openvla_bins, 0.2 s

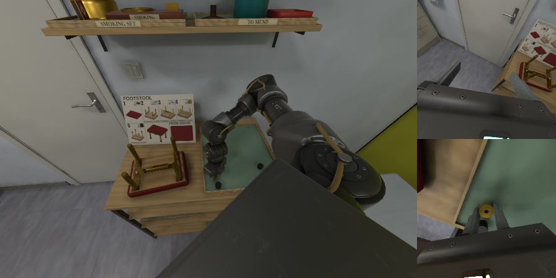R 30 187 709, 0 70 72, 69 -51 50, 31. L -574 170 149, -39 -10 91, 90 -24 36, 110. Base. Head -41 46. Camera 1491, 0 -69 -72

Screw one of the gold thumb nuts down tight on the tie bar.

125 120 123 128 128 128 0 128 128 128 128 128 128 255 128 128 128 128 128
